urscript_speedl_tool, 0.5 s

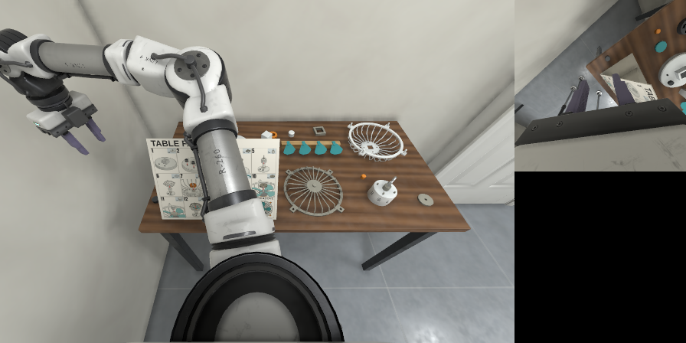R -446 380 399, 0 100 0, 38 0 92, 44. Base. Head 0 52. Camera 700, 0 78 62, 100 0 0

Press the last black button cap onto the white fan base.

speedl(in_tool([0.000, 0.000, 0.000, 0.00, 0.00, 0.00]), a=5)
rq_move(153)
set_base([-0.087, 0.071, 0.003])
set_head([0.00, 0.00])
